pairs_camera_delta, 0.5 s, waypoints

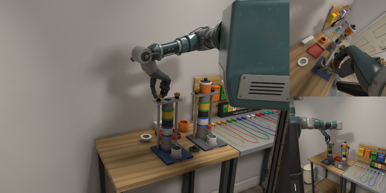R 68 -6 1037, 0 95 30, 85 -15 50, 19, tips 15 27 124, 24 62 126, 6 60 125, -10 43 56, -22 42 51. Base. Camera 595, -1 -96 -29

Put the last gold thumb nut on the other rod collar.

position x=-2 y=+3 z=-2 rotation rx=+0.1 ry=+60.6 rz=+18.8 grip=-15 thumb thumb_x=+4 thumb_y=+27 thumb_z=-10 index index_x=-3 index_y=-17 index_z=-6 middle middle_x=+0 middle_y=-10 middle_z=-4 ring ring_x=+0 ring_y=-1 ring_z=+0 little little_x=+0 little_y=+0 little_z=+0 | base forward=+0 left=+0 turn_left=+0.0
